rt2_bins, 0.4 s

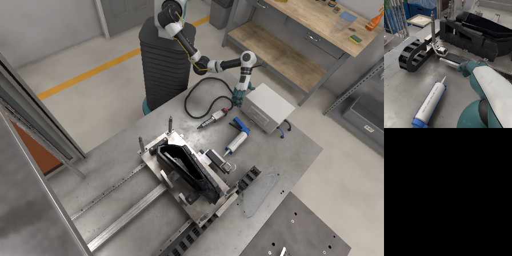R 562 -471 277, 49 -23 -84, -45 -90 -1, 96, tips 15 -36 106, 21 130 107, 4 130 108, -13 131 105, -31 125 83. Base. Camera 291 -1285 1182, 0 51 -86, 97 19 11

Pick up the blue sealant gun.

0 128 128 100 128 128 128 1 128 128 128 128 128 128 128 128 128 128 128 128 128 128 128 128 128 128
